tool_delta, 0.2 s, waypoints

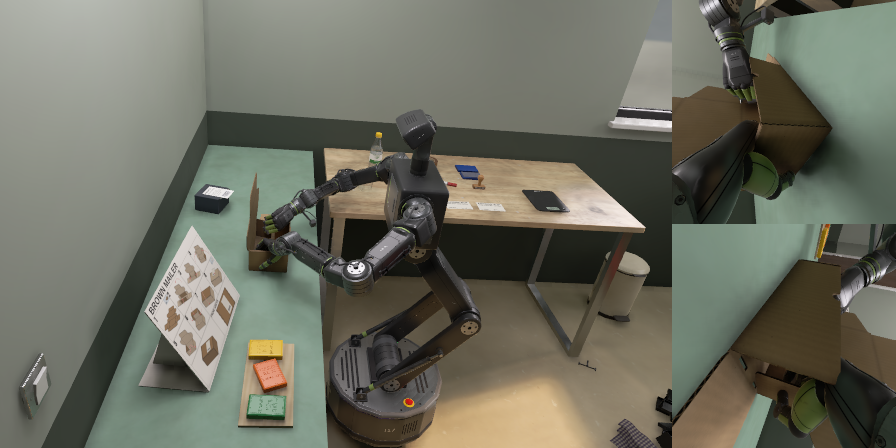R -196 1086 1784, -86 50 12, -13 1 -99, 0, tips 17 34 108, 20 48 106, 6 48 66, -10 43 56, -22 42 51. L -169 1103 1566, -56 83 -1, 4 1 -100, 10, tips 13 -32 124, 21 -56 123, 4 -58 124, -12 -58 121, -27 -58 110. Base. Camera 1130, 5 50 86, 100 -9 0

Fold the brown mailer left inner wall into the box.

R498500501499496500500t500499501i500500501m500499500r500499500l501499501 L505499511497500499499t502501501i500499502m500502502r500504501l500505500 B500500499
